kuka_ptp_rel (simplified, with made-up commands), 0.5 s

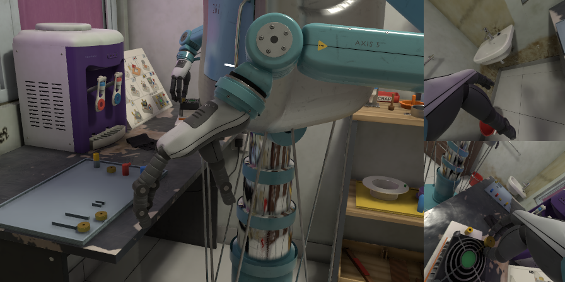R joints -50 36 61 58 102 -89 -121, -16 -619 843, 1 0 -100, 76 65 1, 26, tips 15 26 124, 24 67 125, 6 67 125. L joints -21 56 3 134 29 -64 38, 350 340 921, 0 0 -100, -100 0 0, 96, tips 15 12 123, 21 -106 124, 4 -106 125. Torso joints 379. Base. Camera 533 788 1163, -41 -86 -31, -90 43 2

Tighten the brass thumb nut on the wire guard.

R: PTP_REL {A1 0.80, A2 12.13, A3 -15.14, A4 1.66, A5 -12.41, A6 -10.26, A7 -38.33}
R: GRIP(26.1)
L: PTP_REL {A1 -0.08, A2 0.00, A3 0.07, A4 0.03, A5 0.00, A6 0.03, A7 0.00}
